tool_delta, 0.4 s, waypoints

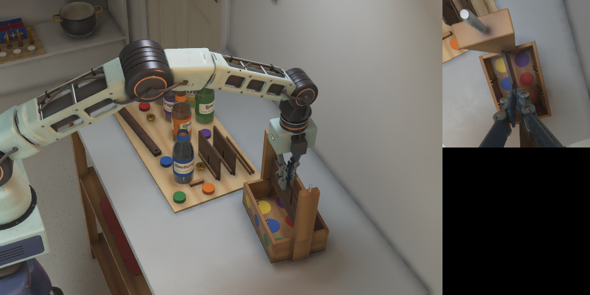R 187 1155 1135, 0 100 0, 95 0 31, 4. Base. Camera 1309, 2 68 73, 100 -3 0

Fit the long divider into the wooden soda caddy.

R500499508500500500496 B500500500
